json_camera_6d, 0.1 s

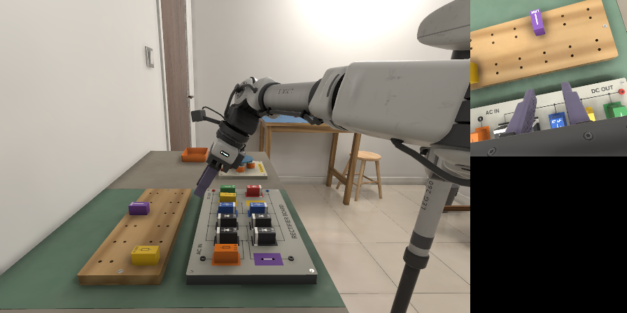R -75 67 528, -51 83 24, -2 -29 96, 37. Base. Camera 307, 1 -96 -29
{"arm": {"position": [-0.075, 0.067, 0.528], "rotation": [-0.860, -0.484, -0.163, -0.019, -0.289, 0.957], "gripper": 0.037}, "base": [0.000, 0.000, 0.000]}

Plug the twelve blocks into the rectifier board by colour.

{"arm": {"position": [-0.131, 0.066, 0.528], "rotation": [-0.864, -0.478, -0.160, -0.019, -0.287, 0.958], "gripper": 0.037}, "base": [0.000, 0.000, 0.000]}
